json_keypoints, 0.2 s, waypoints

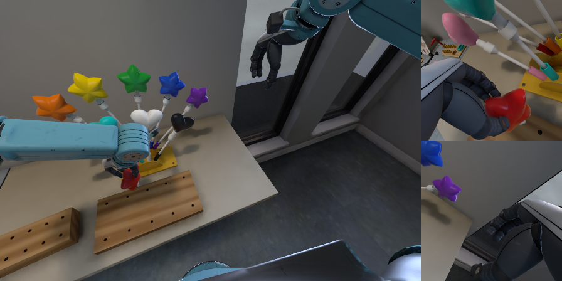R 489 -242 422, 1 0 -100, 100 0 1, 49, tips 15 15 124, 24 79 125, 6 79 125. L 452 185 161, 2 -2 -100, -38 -92 1, 30, tips 15 -25 124, 24 -69 125, 6 -70 125. Base. Head -13 48. Camera 125 -19 625, 65 -15 -74, -23 -97 0
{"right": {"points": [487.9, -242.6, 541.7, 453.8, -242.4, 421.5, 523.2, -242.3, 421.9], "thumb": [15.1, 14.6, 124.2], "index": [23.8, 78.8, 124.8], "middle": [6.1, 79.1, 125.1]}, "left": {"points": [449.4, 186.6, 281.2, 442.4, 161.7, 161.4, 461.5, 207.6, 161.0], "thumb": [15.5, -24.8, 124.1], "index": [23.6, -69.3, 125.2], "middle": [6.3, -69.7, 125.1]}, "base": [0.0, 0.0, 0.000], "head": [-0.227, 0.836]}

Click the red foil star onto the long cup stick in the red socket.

{"right": {"points": [487.7, -241.5, 541.7, 453.6, -241.6, 421.5, 523.2, -241.5, 421.9], "thumb": [15.1, 14.4, 124.2], "index": [23.7, 78.1, 124.8], "middle": [6.1, 79.2, 125.1]}, "left": {"points": [443.3, 237.5, 304.0, 441.1, 216.8, 184.5, 457.2, 247.6, 183.9], "thumb": [16.5, -40.2, 120.2], "index": [22.6, -61.8, 123.5], "middle": [6.1, -60.8, 122.2]}}
